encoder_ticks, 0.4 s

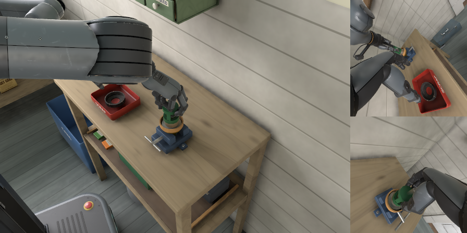R joints 78 41 -110 110 47 -84 148, 517 -106 149, 0 -1 -100, 67 -74 0, 41, tips 15 17 123, 26 75 124, 6 73 124, -13 42 57. L joints -16 53 -20 134 -139 51 147, 343 120 170, 30 14 -94, -41 91 1, 86, tips 17 5 124, 28 -98 125, 6 -98 124, -13 -40 66. Torso joints 809. Base. Camera 283 -704 788, 26 63 -73, 91 -42 -4
2940,2514,796,3300,2585,1087,3730,41,15,17,123,26,75,124,6,73,124,-13,42,57,1865,2652,1817,3574,467,2626,3723,86,17,5,124,28,-98,125,6,-98,124,-13,-40,66,809,0,0,2048

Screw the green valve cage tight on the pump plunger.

2932,2497,818,3278,2616,1065,3755,26,22,49,114,25,58,121,6,59,120,-13,42,57,1864,2653,1817,3571,469,2622,3721,87,17,5,124,29,-98,125,6,-99,124,-13,-40,67,809,0,0,2048
